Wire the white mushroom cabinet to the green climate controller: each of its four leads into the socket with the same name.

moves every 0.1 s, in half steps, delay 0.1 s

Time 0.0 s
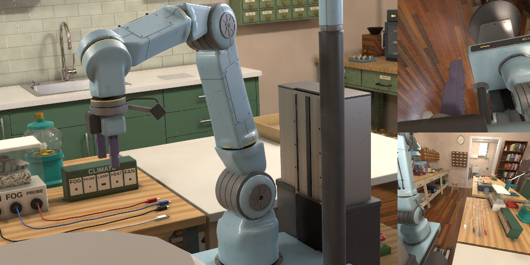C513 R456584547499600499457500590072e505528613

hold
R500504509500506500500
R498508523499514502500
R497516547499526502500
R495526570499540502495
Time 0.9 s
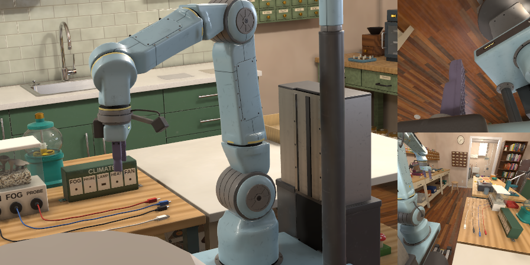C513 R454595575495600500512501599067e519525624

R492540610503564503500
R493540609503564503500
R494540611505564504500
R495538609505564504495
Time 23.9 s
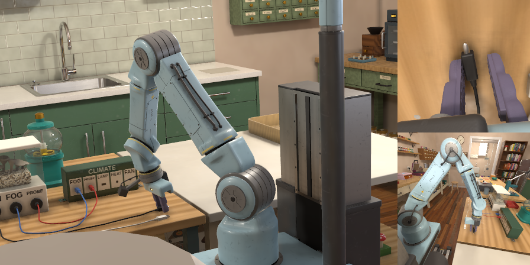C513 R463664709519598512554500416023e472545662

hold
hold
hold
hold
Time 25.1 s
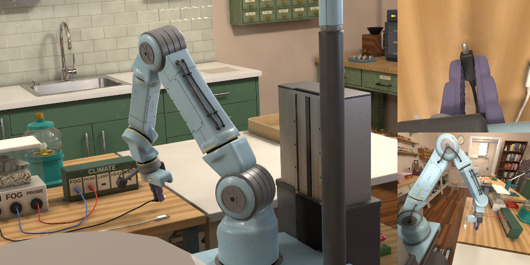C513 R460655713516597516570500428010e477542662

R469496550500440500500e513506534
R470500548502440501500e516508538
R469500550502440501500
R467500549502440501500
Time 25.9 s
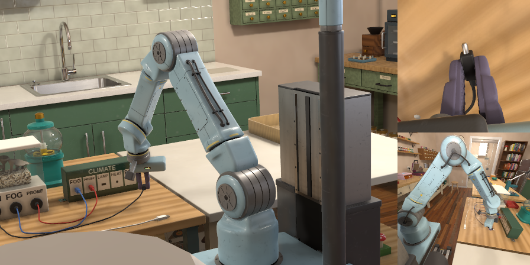C513 R445654736496597523599500516011e485548680

R466500551502452501500
R469502550499462502500
R477504542499478502500
R485504533
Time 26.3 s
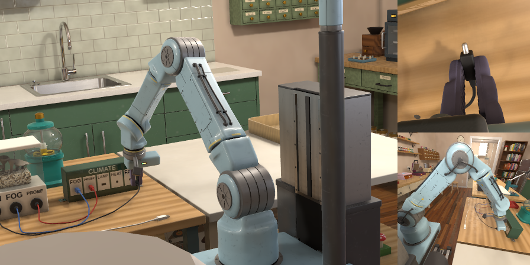C513 R439655747489597521590501543011e487554689

R491502516
hold
R500500500
hold
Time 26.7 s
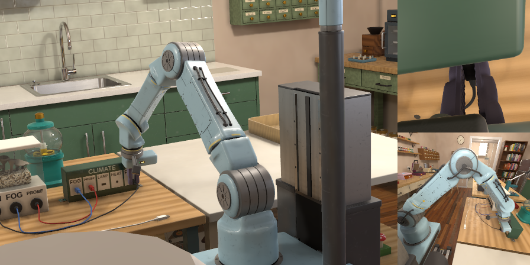C513 R438655749489597521590501544011e487555691

hold
R498498504
R497498507
R497500507
R497500507
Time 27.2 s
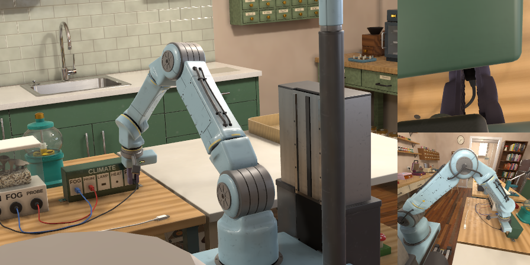C513 R437655750489597521590501543011e487556691

R497500507
R496500509
R496500509
R493500510
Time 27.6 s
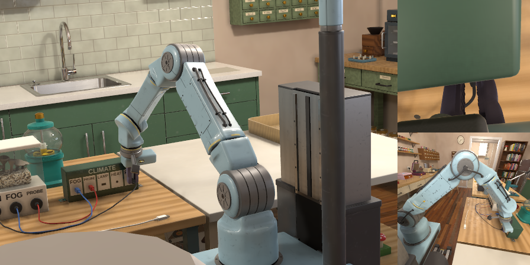C513 R437655751489597521590501543011e486557692

R492500512500500500500e502510510
R492500514e501510512
R491500516
R491500516
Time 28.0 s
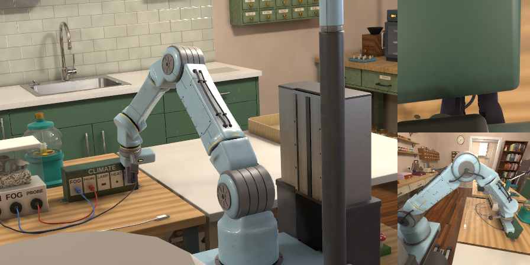C513 R436655753490597520590500543011e486558694

R492500514
hold
hold
R495500506
R500500500
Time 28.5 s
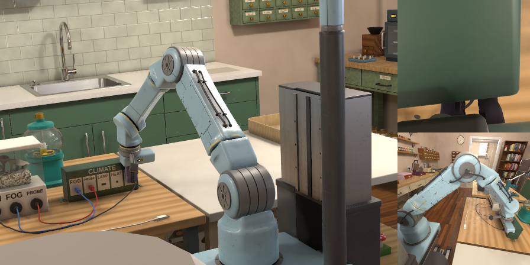C513 R436655753490598520590500543011e486558694

R501500498
hold
hold
R501500498500500500512
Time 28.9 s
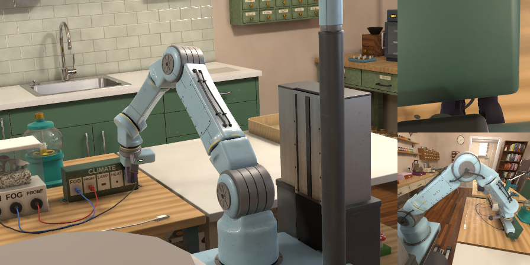C513 R436655753489597521590501543010e486558693

hold
hold
hold
hold
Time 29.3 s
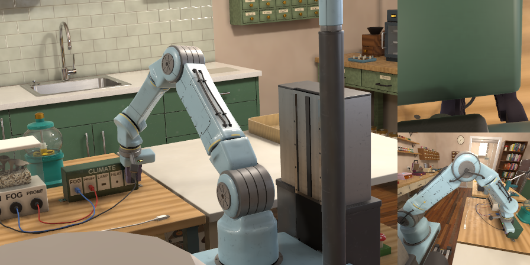C513 R436655753489597521590501543023e486558693

hold
R499494497
R498488495
R497478492
R501470487
R510466472500510500500
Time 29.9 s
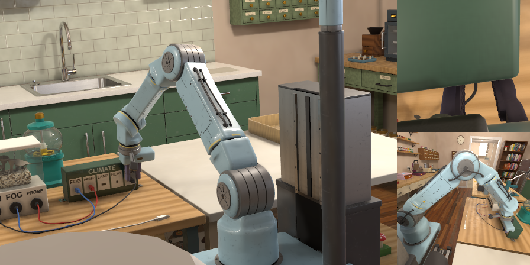C513 R436651751489597521590501543023e487555691

R518468455500522500500
R521482439499536497500
R526496433499552497503
R525504428500560500500
